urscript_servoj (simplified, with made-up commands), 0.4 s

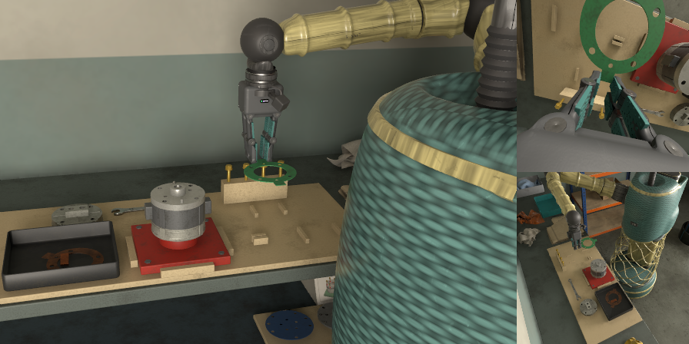R joints 120 52 68 120 106 83 -89, 623 -200 178, 0 0 -100, 46 89 0, 19. Torso joints 552. Base. Camera -247 658 642, 66 -65 -38, -69 -72 3
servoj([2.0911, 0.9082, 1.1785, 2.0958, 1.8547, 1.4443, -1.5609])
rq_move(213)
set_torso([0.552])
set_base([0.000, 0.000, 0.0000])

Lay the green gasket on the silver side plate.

servoj([2.0318, 0.6785, 1.2217, 1.9301, 1.8844, 1.3997, -1.4970])
rq_move(255)
set_base([0.000, 0.000, 0.0001])
